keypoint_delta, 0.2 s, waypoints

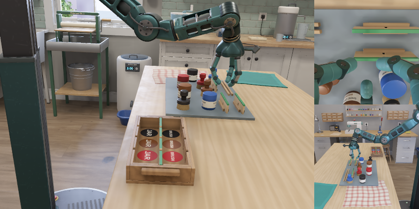R 264 272 990, 0 100 0, -52 0 -85, 33, tips 0 -24 152, 21 12 153, -21 12 152. Base. Camera 1251, 2 35 93, 100 -4 0

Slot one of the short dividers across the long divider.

R499500499499499497504499504t500500500i500500500m500500500 B500500500
